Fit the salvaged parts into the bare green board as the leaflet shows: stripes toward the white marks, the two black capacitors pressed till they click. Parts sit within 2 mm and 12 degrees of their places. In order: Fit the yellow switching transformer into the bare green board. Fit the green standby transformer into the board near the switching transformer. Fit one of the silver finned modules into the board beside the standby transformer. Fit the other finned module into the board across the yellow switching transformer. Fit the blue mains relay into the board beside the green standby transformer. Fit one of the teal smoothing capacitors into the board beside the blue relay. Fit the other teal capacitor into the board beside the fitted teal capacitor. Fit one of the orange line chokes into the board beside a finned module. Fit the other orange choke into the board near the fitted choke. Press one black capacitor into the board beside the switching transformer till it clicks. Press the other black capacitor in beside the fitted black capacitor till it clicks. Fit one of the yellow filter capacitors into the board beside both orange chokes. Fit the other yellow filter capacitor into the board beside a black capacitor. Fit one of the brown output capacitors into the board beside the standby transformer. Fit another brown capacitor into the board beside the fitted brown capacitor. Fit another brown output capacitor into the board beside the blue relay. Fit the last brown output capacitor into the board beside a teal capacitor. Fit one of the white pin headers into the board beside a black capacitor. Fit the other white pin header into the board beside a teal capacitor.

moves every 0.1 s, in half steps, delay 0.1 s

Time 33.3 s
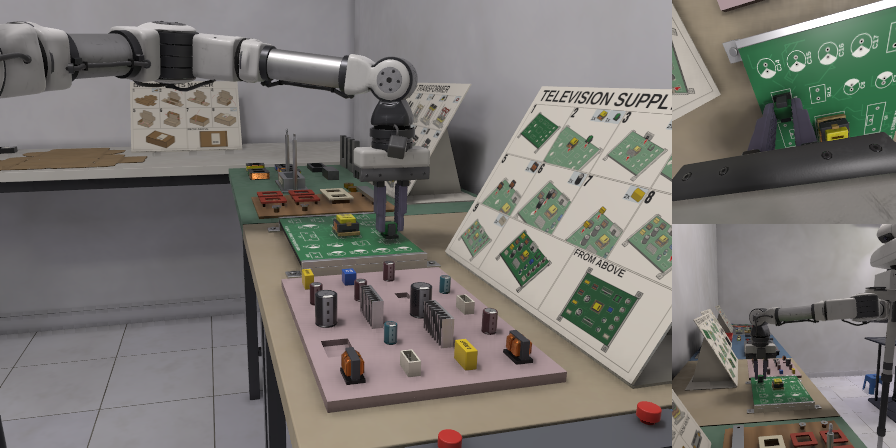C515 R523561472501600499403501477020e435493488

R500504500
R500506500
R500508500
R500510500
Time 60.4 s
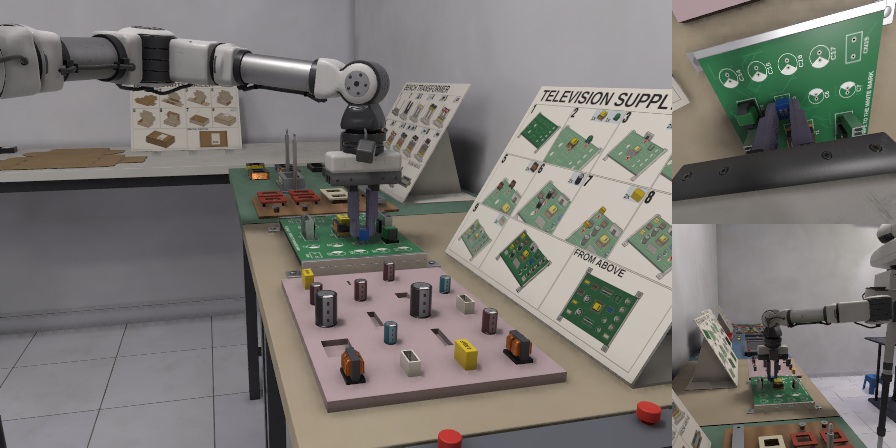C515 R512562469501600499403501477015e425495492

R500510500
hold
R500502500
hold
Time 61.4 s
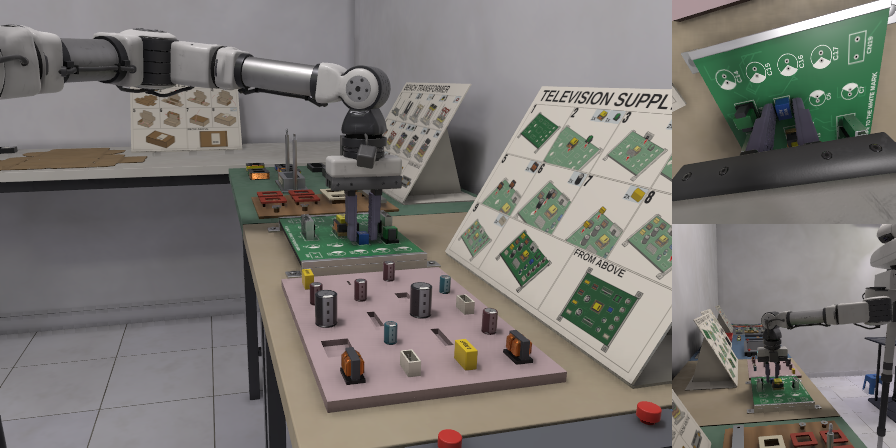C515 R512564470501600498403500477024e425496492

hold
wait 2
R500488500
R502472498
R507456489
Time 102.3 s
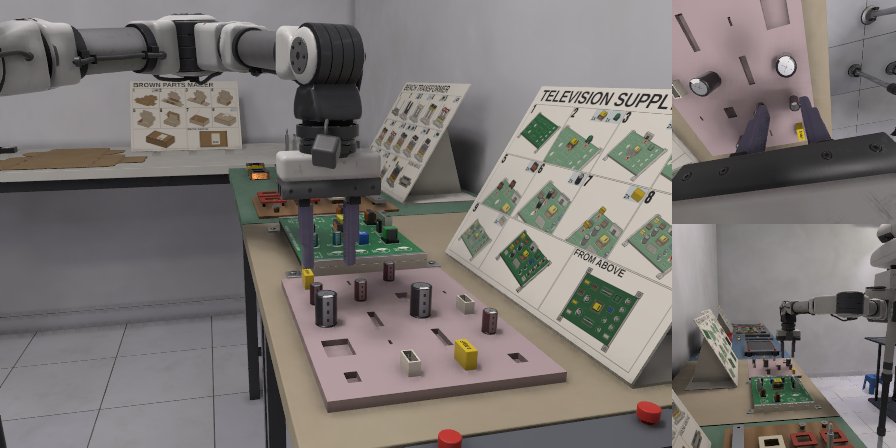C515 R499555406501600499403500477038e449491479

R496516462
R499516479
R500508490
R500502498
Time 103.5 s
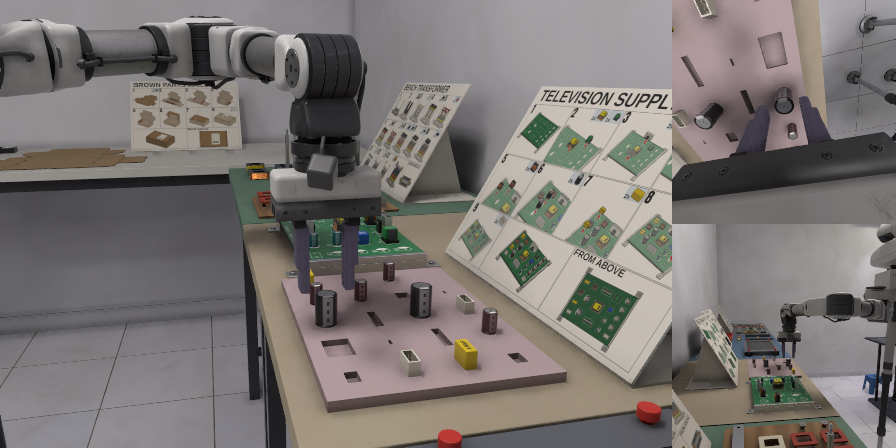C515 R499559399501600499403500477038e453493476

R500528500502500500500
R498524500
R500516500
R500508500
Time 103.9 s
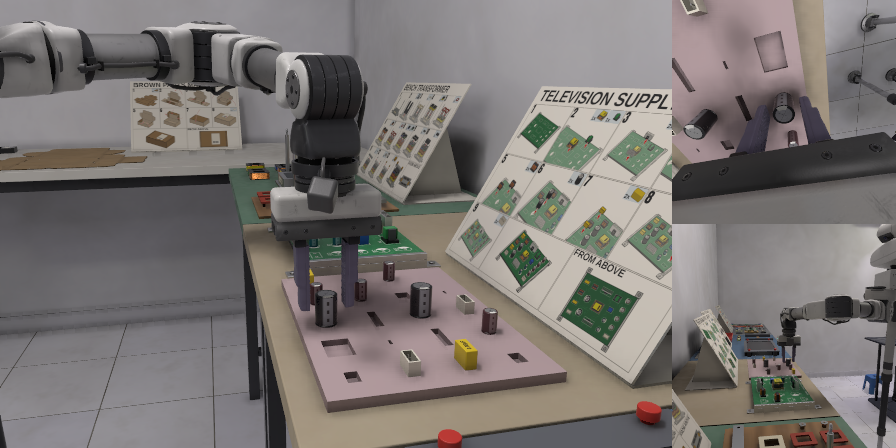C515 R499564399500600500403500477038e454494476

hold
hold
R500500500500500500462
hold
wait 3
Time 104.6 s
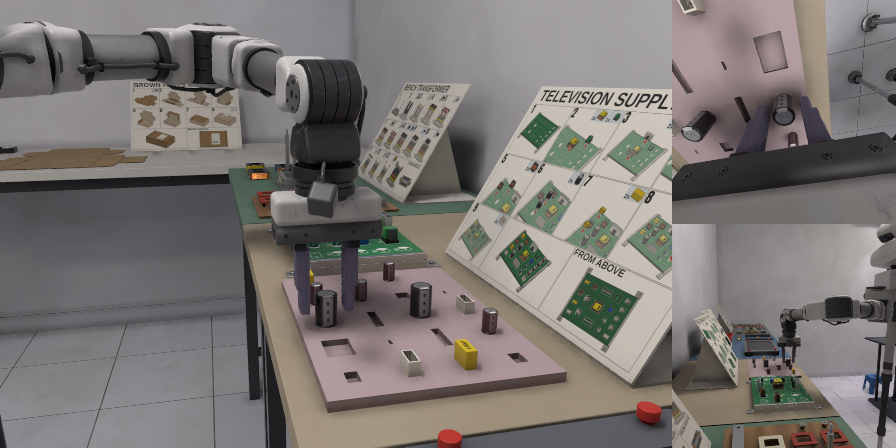C515 R499564399500600500403500477034e454495476

hold
hold
hold
R500488500
R500474500
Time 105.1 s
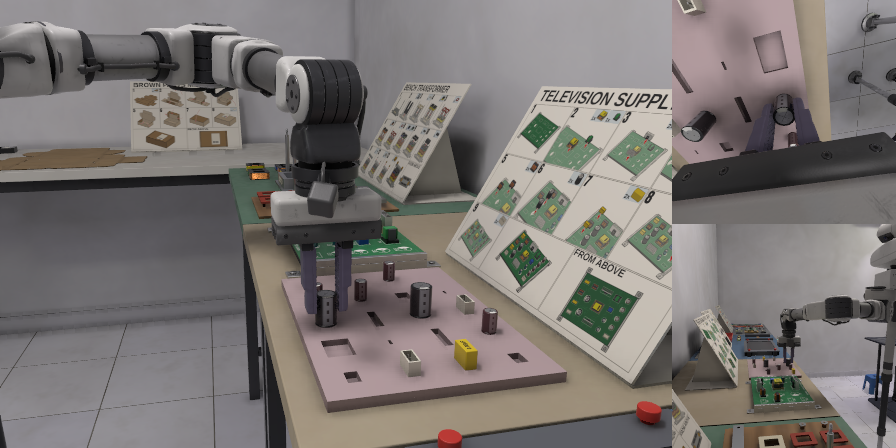C515 R499564399500600500403500477023e454494476

R500450502
R501434506500496500500
R501436521500480500500
R503454540500460500500
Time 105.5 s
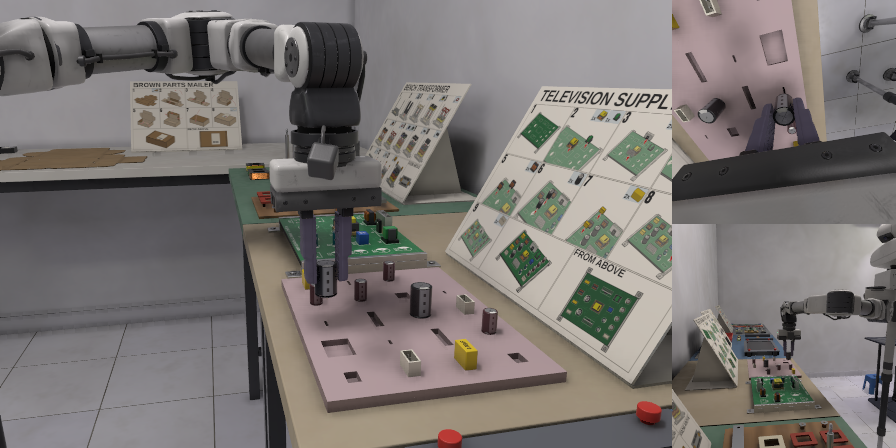C515 R499552400501600500404501473023e451488477

R505476569498436500500
R507490594498416500500
R507498614500400500500
R506500625500394500500
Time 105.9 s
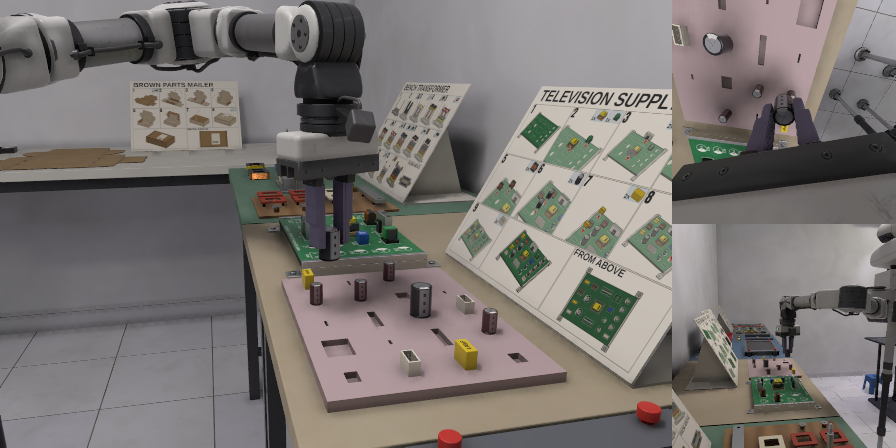C515 R500549417501600499432500427023e439485484

R507502629500394500500
R507502631500394500500
R507500631500392500500
R507500629500392500500
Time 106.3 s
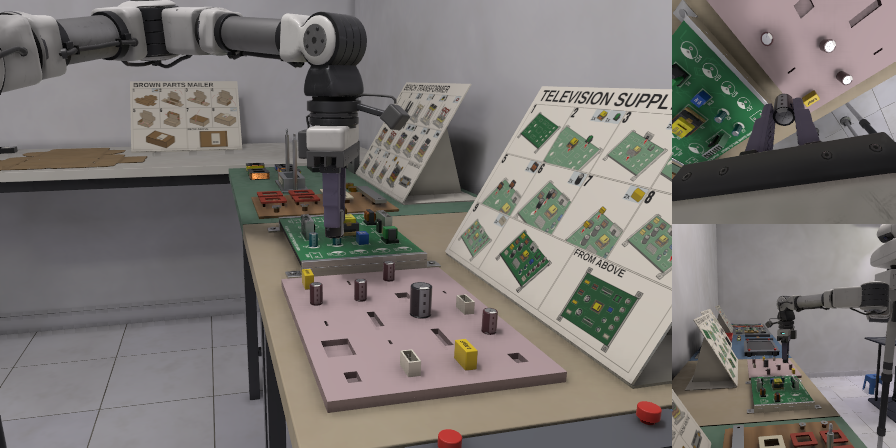C515 R501549443501600499500499400023e425484491

R507500629500392500500e452498514
R507502629502394502500e458498511
R506502627502394500500e465498508
R506500625500394500500
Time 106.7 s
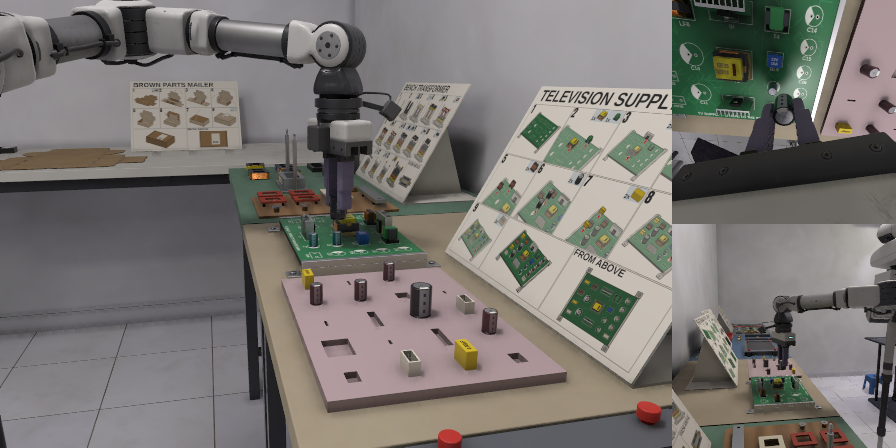C515 R503549469501600499567499426023e416483493

R506502616500394500500
R506502606500396500500
R505502587502406500500
R502504570502418500500
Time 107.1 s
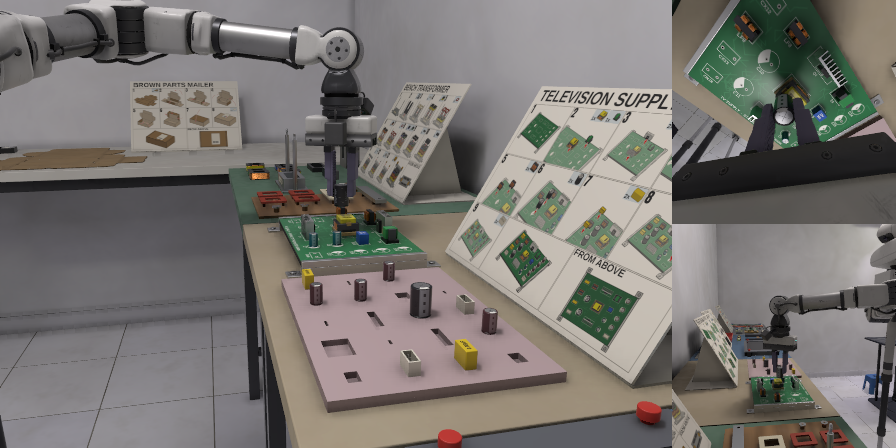C515 R504549491502600499599498488023e414483494

R503516548500440500500
R501530531500458500500
R501540515500478500500
R501538504502490500500
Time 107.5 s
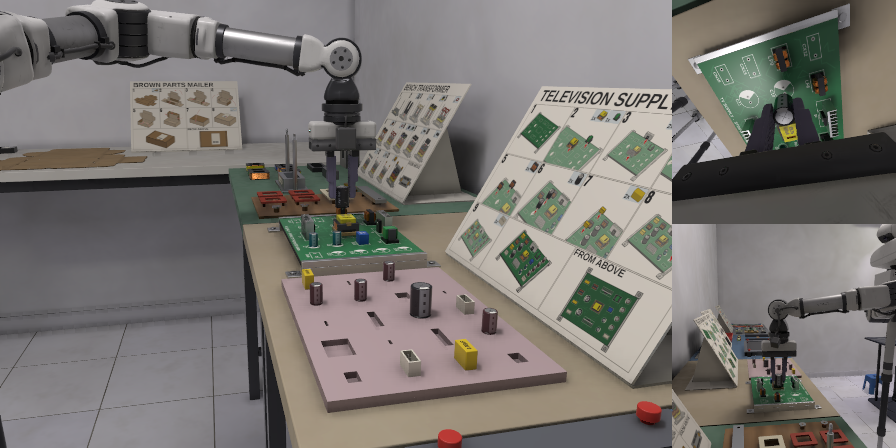C515 R504554498502600499598498521023e415485494

R500528500
R500516500
hold
hold
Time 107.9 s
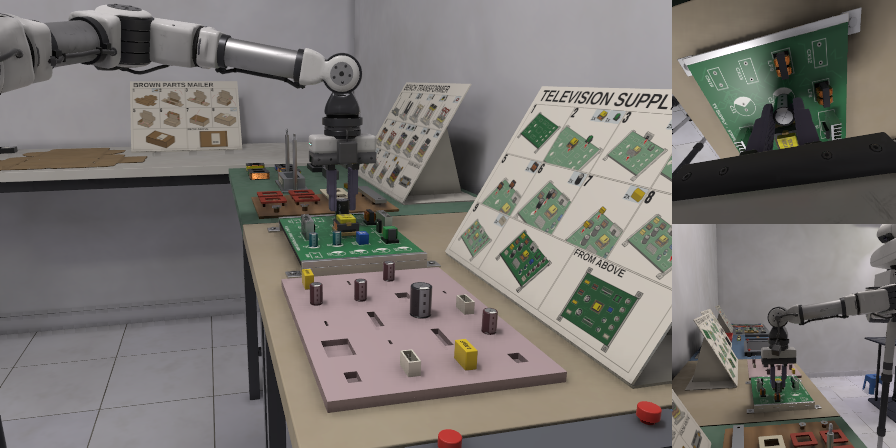C515 R504558498502600500597499522023e415486494

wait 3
R500502500498498500500
R500506500
R500508500
R500510500
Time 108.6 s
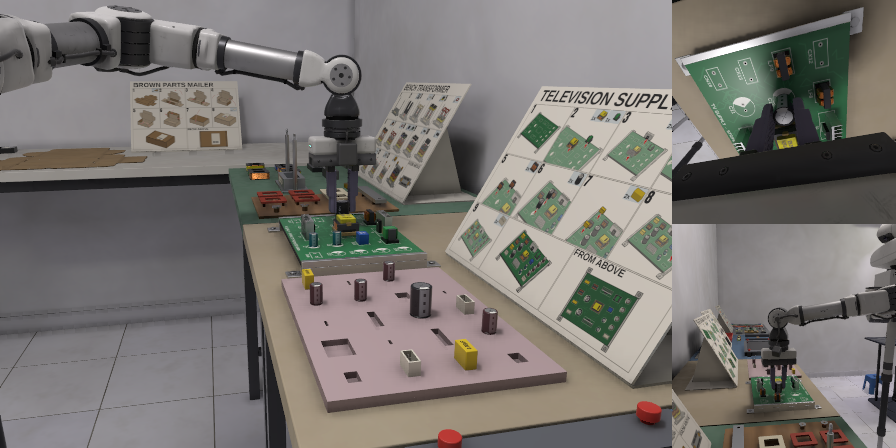C515 R504559498502600499597499523023e415487494

R500510500
R500510500
hold
hold
R500510500
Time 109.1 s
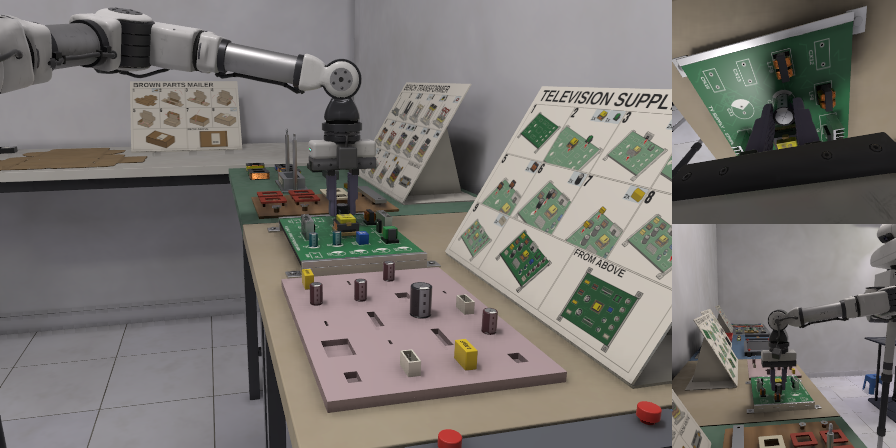C515 R504560498502600499597498523023e415488494

R500514500
R500520500
R500524500
hold
R500520498
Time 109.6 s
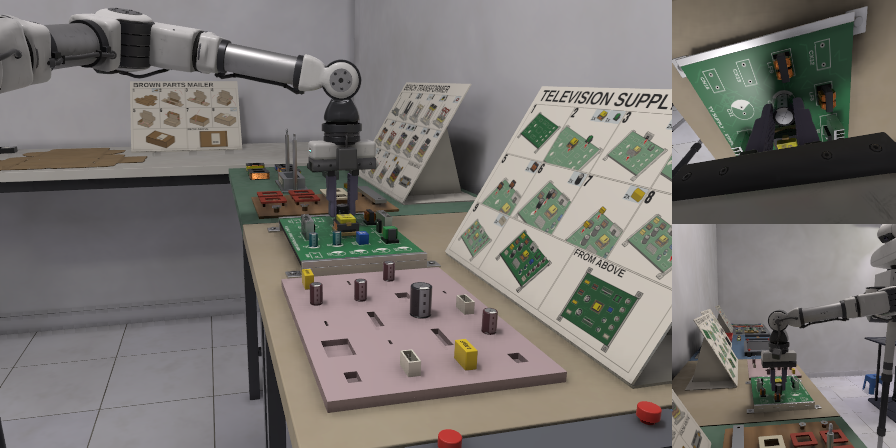C515 R504561498502600499597498523023e415488494

R500514498
R500506500
R500500500
R500496500
R500494500
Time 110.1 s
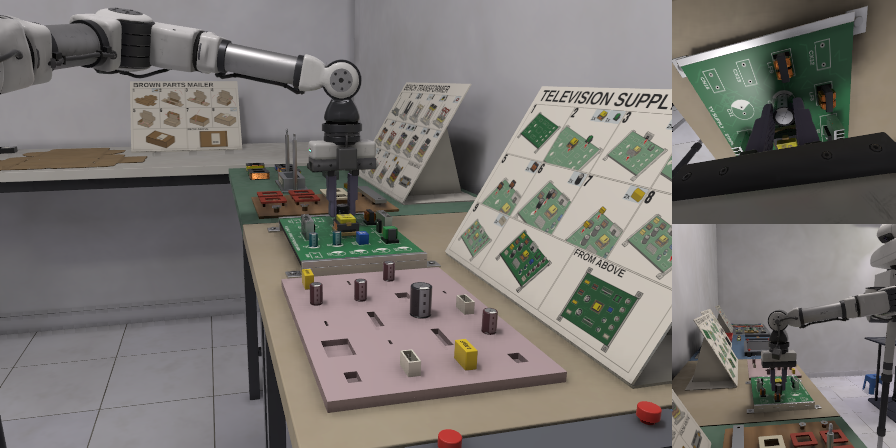C515 R504561498502600499597499523023e415488494

hold
hold
R500500500
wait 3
R500500500500500500510
R500500500500500500509
hold
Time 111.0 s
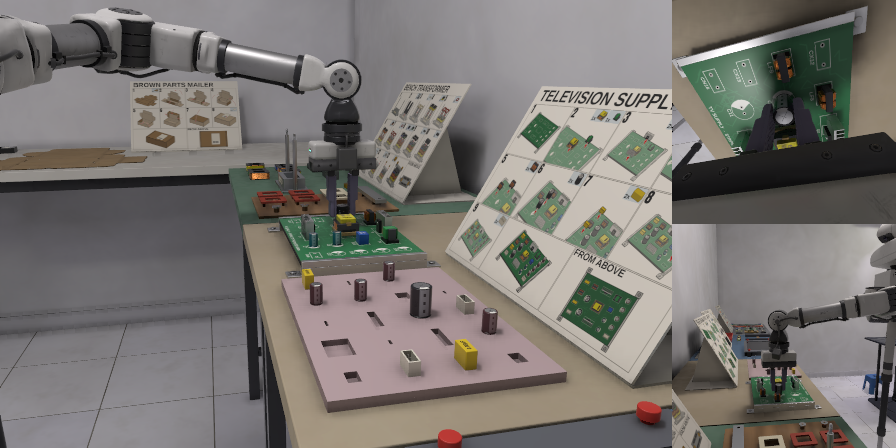C515 R504561498502600499597498523023e415488494

hold
hold
hold
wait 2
R500486498
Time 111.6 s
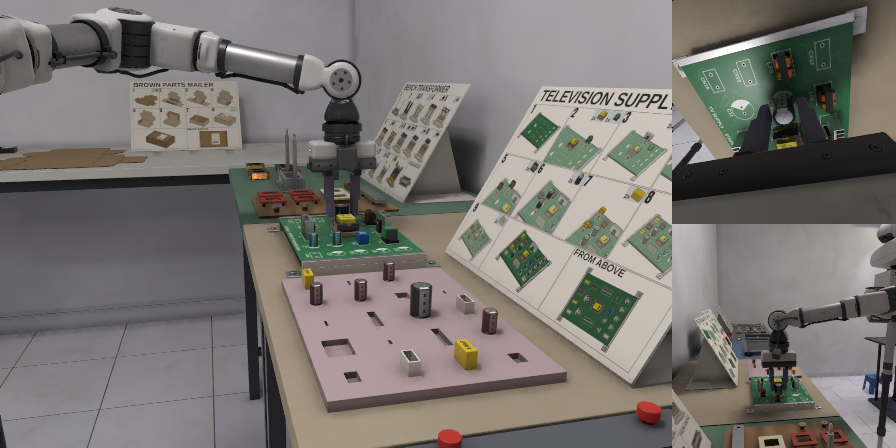C515 R504561498502600499597498523032e415488494

R502470492500500500506
R505462477
R510468455
R519480424
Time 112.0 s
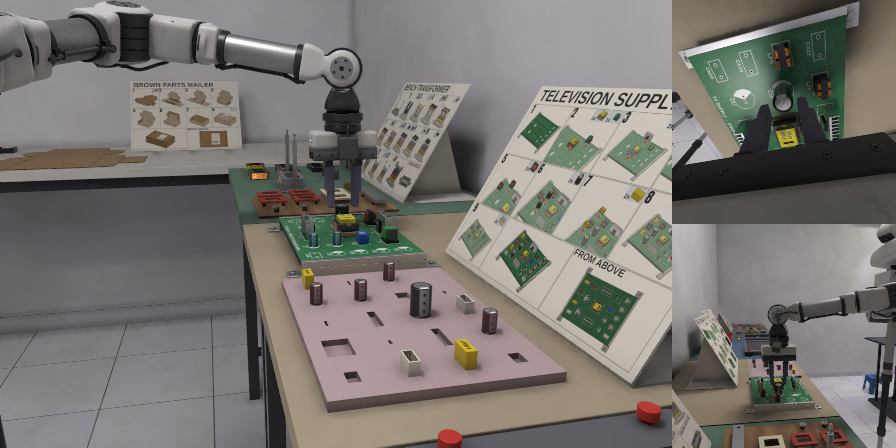C515 R505555494502600499597498523038e416484493

R526492397
R530500380
R531500372
R532500370
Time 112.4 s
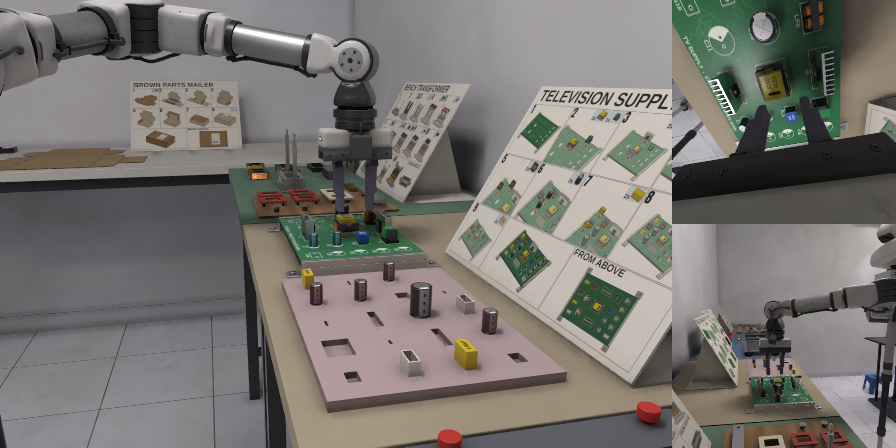C515 R511554471501600499597499523038e424481491

R530500369
R530500369
R530500367
R532498368500502500500
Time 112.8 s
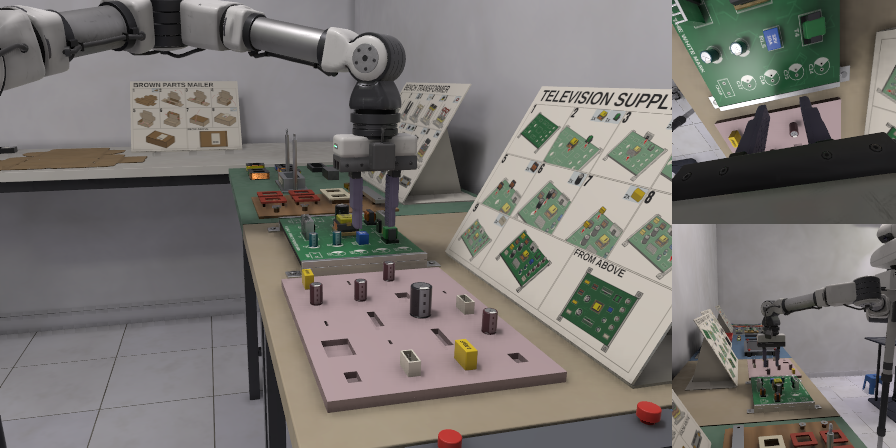C515 R517554445501600499597499523038e437480484

R532500370e577502452
R529500375e573504449
R526500385e569510448
R523500401e561504448
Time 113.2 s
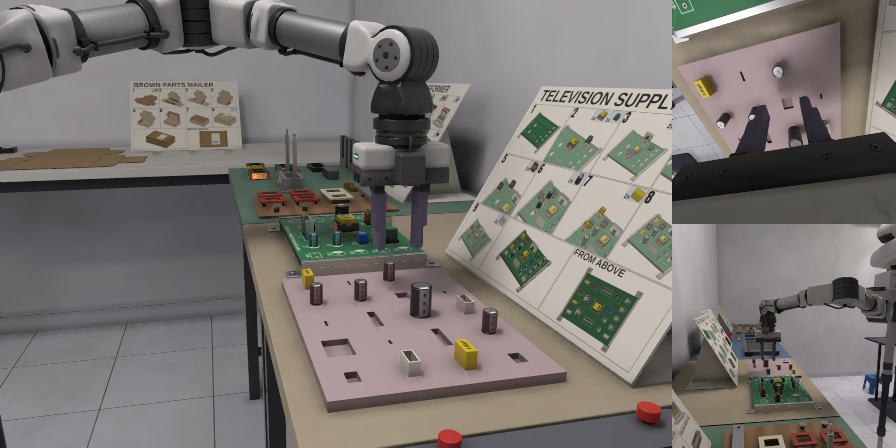C515 R523554417501600499597500522038e452480474

R519502416e549506456
R514510440
R510518457
R505522477
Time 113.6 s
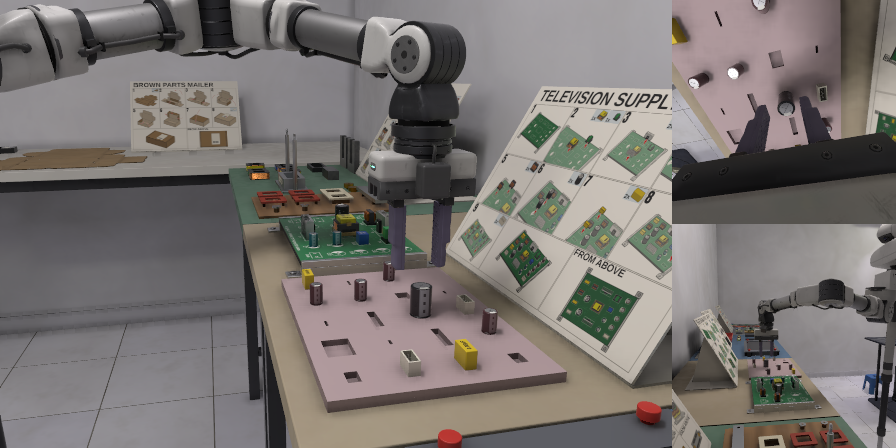C515 R526556406501600499597500522038e461482467

R503516488
hold
hold
hold
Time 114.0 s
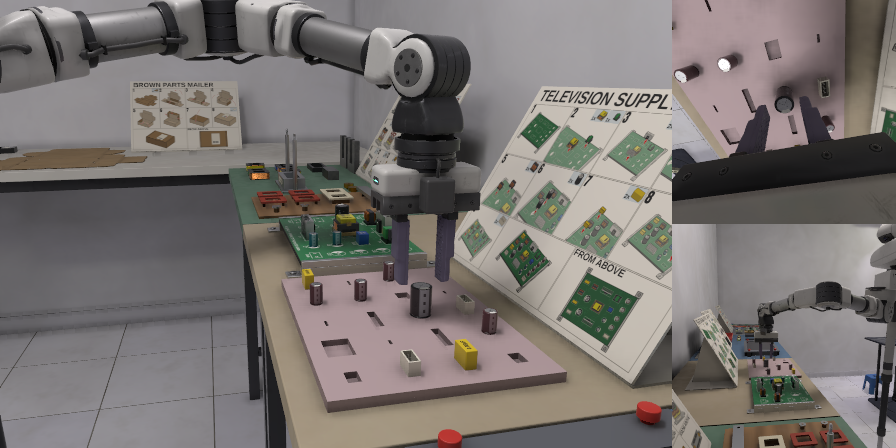C515 R526557405501600499597500522038e462483466

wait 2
R500506500
R502514500502498500500
R500524500
R500528500
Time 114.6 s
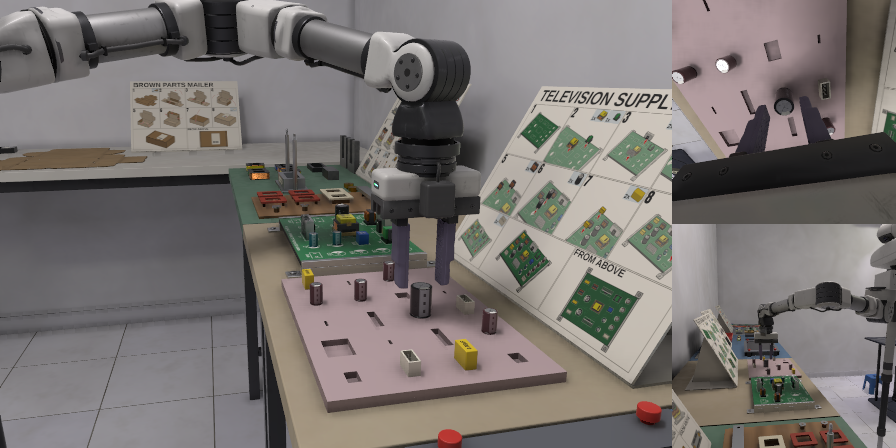C515 R526560405501600499597500523038e462484465

R498524500
R500516500
R500508498
hold
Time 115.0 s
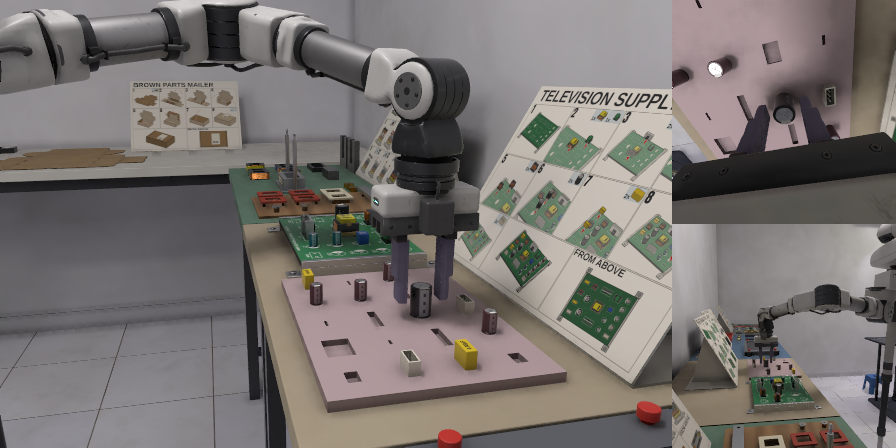C515 R526564405501600499597500523038e463486465

hold
R500500502500500500462
hold
R500500500
hold
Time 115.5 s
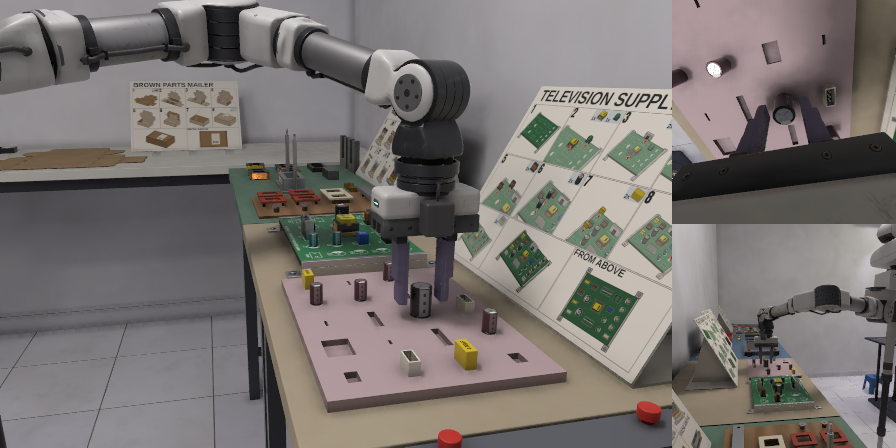C515 R526564405501600499597500523038e463486465

hold
hold
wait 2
R500488500
R500474500
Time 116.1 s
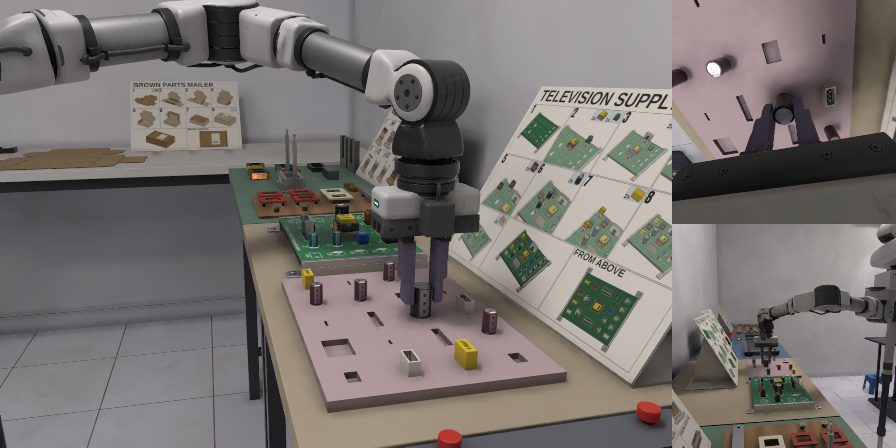C515 R526564405501600499597500523023e463485465

R500448502
R499430506500506500500
R494432519500520500500
R488452536500538500500
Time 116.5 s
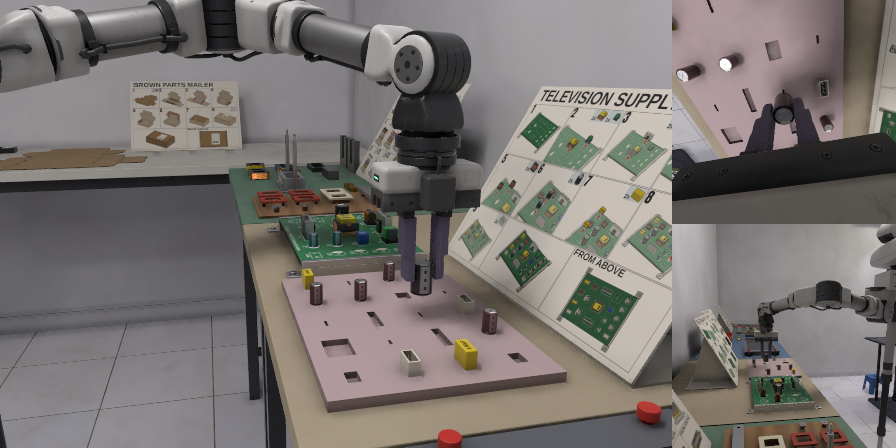C515 R526553405501600499598499520023e460479466

R477476563500564500500
R466490585500588500500
R457498605500602502500e425520569
R453500614500608502500
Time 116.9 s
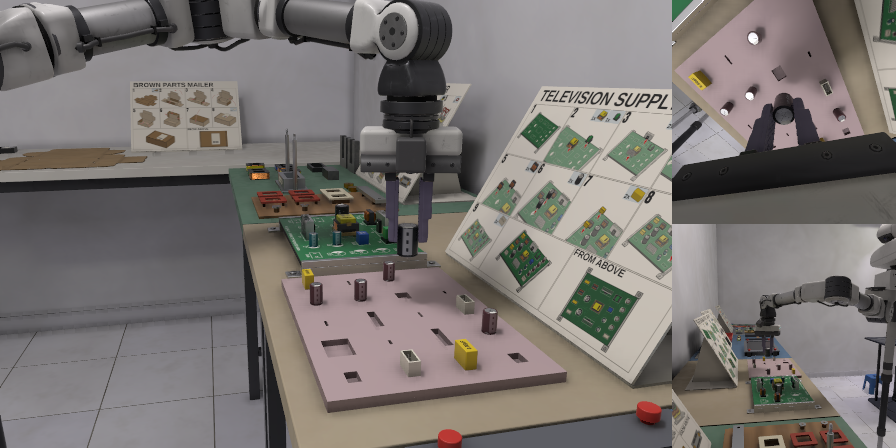C515 R521548419501600499596498473023e449480477

R452500620500610500500
R452500620500610500500
R452500620500610500500
R452500620500610500500e411522541
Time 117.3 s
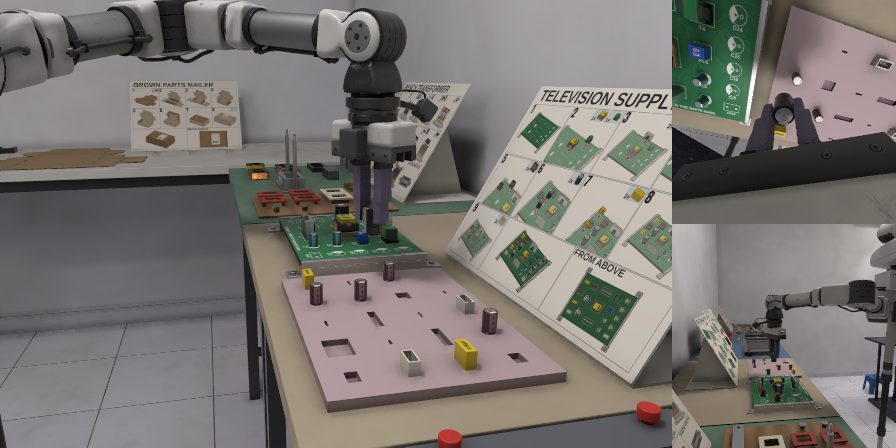C515 R511548443501600499551498414023e430484488

R452500620500610500500e412526535
R452500620500610500500e418526528
R452500618500612500500
R453502614502612500500
